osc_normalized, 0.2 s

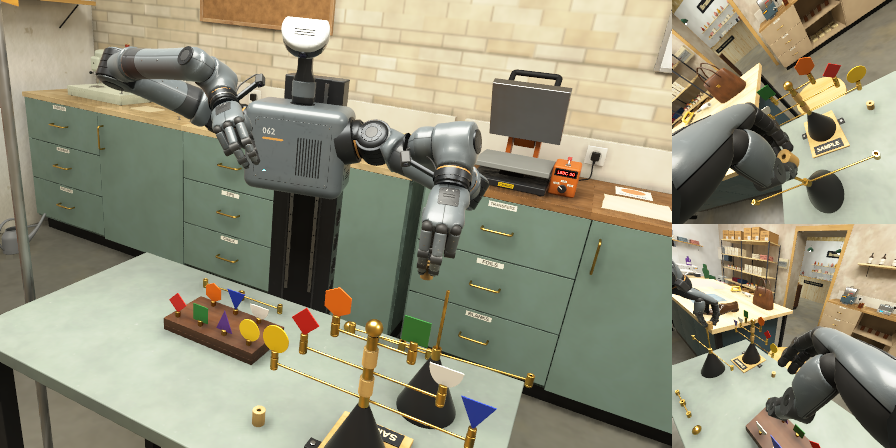R 480 15 375, 9 51 -85, 97 16 19, 46, tips 17 16 123, 26 78 124, 6 78 124, -13 40 67. L 651 400 284, 1 -1 -100, -100 0 -1, 14, tips 17 -31 123, 25 -61 125, 6 -61 124, -14 -42 56. Camera 1489 381 645, -92 -16 -35, -21 97 10

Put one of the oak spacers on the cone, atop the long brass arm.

[0.000, 0.000, 0.000, 0.000, 0.000, 0.000, 0.03, 0.000, 0.000, 0.000, 0.000, 0.000, 0.000, 0.000, 0.000, 0.000, 0.000, 0.000, 0.000, 0.050, 0.201, 0.027, 0.005, -0.003, 0.005, 1.00, 0.000, 0.000, 0.000, 0.000, 0.000, 0.000, 0.000, 0.000, 0.000, 0.000, 0.000, 0.000]
